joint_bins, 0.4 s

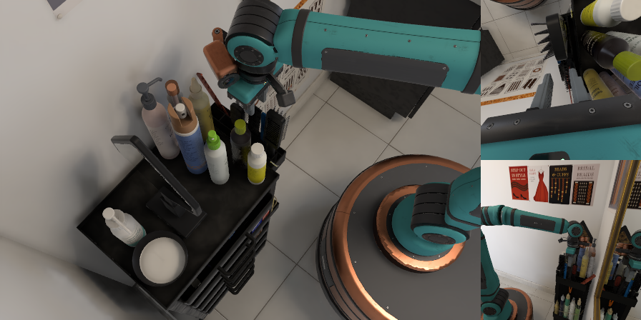R joints -23 -8 106 0 82 23, 532 199 976, 0 0 -100, 0 100 0, 28. Camera 264 546 1765, 25 -27 -93, -77 -64 -2

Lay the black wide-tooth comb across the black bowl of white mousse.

128 129 133 128 123 126 54
